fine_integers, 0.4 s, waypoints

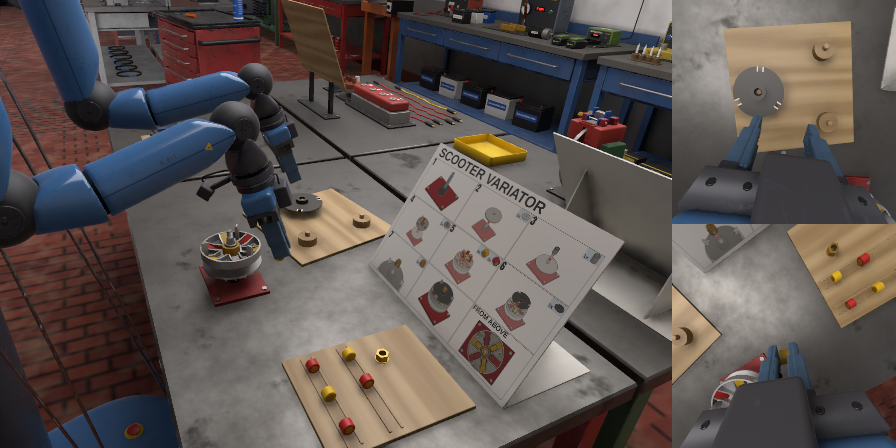R 451 -93 149, 29 -6 -96, -18 -98 0, 14. L 521 245 143, 33 4 -94, 13 -99 0, 57. Base. Camera 355 -810 599, 23 84 -49, 97 -24 4
45085,-9312,14856,30647,-2720,4625,1390,52116,24532,14300,-30733,-1954,-5255,5720,0,0,0

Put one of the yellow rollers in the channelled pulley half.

41283,-453,15284,30445,-4339,4149,951,56004,30334,10589,-30047,-4886,-5318,6178,8,9,2
